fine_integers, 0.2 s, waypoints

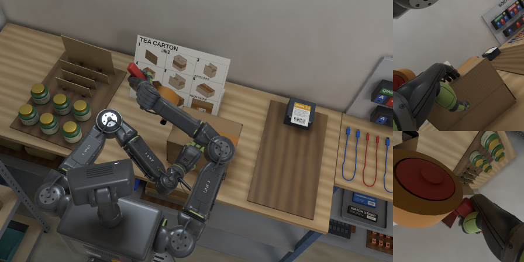R 596 96 367, 99 3 -12, -11 71 -69, 0, tips 9 56 108, 20 35 77, 6 37 76, -8 25 74, -19 26 73. L 417 -174 178, 59 -17 -79, -76 23 -61, 71, tips 15 -4 124, 22 -90 125, 4 -91 125, -13 -91 122, -27 -90 109. Base. Camera -322 -288 1582, 51 10 -85, 29 -95 7
59593,9616,36718,-6726,15843,-5513,0,932,5613,10843,2011,3526,7675,614,3723,7592,-797,2546,7444,-1876,2599,7327,41734,-17445,17777,-15854,21234,-7200,7133,1524,-382,12420,2153,-8966,12523,444,-9064,12508,-1258,-9059,12171,-2724,-8983,10894,0,0,0

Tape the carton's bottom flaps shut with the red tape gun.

59604,7581,41101,-6485,15980,-5197,0,1149,7471,9525,1953,3272,7167,672,3492,6841,-827,2579,7028,-1734,2565,6861,41686,-17390,16718,-16008,21512,-6764,5665,1524,-372,12418,2176,-8792,12556,470,-7086,12312,-1263,-9095,12182,-2712,-9186,10857,-3,6,6
